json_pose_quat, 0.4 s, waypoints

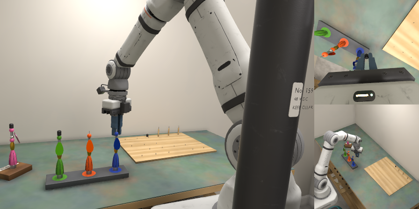R 535 192 147, 1 0 -100, 64 -76 1, 11. Base. Camera -245 342 376, 92 -36 -15, -35 -93 6
{"arm": {"position": [0.535, 0.192, 0.147], "rotation": [0.002, 0.939, 0.343, 0.003], "gripper": 0.011}, "base": [0.000, 0.000, 0.000]}

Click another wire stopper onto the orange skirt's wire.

{"arm": {"position": [0.503, 0.252, 0.185], "rotation": [0.002, 0.979, 0.202, 0.001], "gripper": 0.000}}
